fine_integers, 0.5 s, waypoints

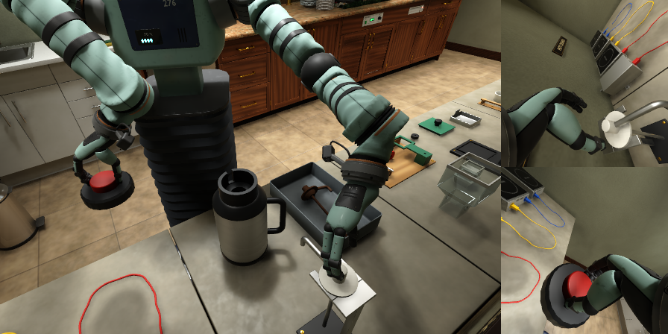R 448 -92 1088, 0 -1 -100, 7 -100 1, 44, tips 17 11 105, 15 69 105, 2 67 105. L 655 344 1075, 27 11 -96, -74 66 -13, 60, tips 13 -3 104, 17 -76 105, 4 -75 105. Base. Camera 890 205 1453, -78 1 -63, 5 100 -5
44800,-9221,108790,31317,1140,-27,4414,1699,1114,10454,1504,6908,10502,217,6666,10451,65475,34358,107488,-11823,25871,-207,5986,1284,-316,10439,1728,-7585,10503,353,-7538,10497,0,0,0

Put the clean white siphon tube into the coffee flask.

44824,-9236,108806,31321,1137,-33,2917,1818,5512,8753,1680,3987,9724,376,5003,9953,65432,34296,103487,-11813,25877,-181,4174,1298,-1240,10441,1724,-6632,10503,358,-6595,10500,0,1,1
